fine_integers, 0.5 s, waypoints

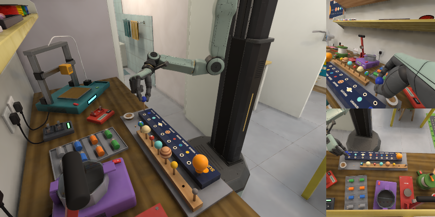R 519 54 132, 15 59 -79, 82 37 43, 11, tips 19 34 148, 21 76 150, 8 53 82, -14 50 72. Camera 711 796 520, -32 -80 -51, -92 38 -2
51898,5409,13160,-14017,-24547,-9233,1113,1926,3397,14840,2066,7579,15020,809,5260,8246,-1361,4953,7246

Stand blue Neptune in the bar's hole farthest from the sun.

51943,4971,11068,-14155,-24538,-9152,0,2004,3822,14756,2063,7211,14924,796,5254,8298,-1359,4956,7238
